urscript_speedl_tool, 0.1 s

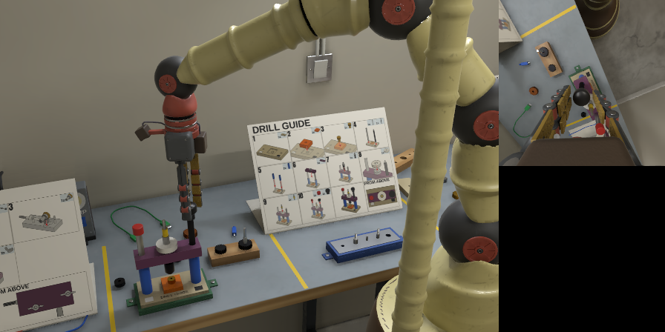R -144 538 911, 0 100 0, -8 0 -100, 44. Base. Camera 765, -1 44 90, 100 3 0

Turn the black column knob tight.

speedl(in_tool([-0.001, 0.002, -0.126, 0.00, 0.00, 0.00]), a=5)
rq_move(120)
set_base([0.000, 0.000, 0.00])
